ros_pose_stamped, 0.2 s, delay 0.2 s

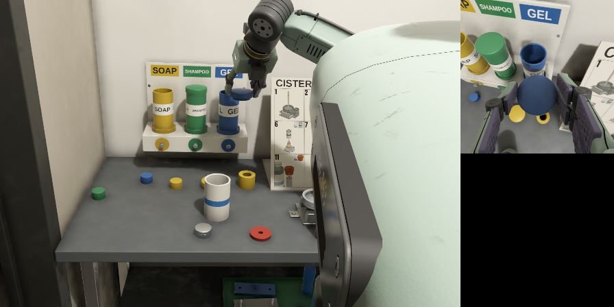R 810 316 264, 63 26 -73, 38 -93 0, 55. Camera -146 216 518, 90 11 -41, 14 -99 4
pose: {position: {x: 0.8101, y: 0.3157, z: 0.2643}, orientation: {x: -0.913, y: -0.179, z: -0.359, w: 0.071}}
gripper: {position: 0.0545}

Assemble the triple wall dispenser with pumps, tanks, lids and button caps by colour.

pose: {position: {x: 0.8731, y: 0.3533, z: 0.2825}, orientation: {x: -0.913, y: -0.172, z: -0.364, w: 0.068}}
gripper: {position: 0.0429}
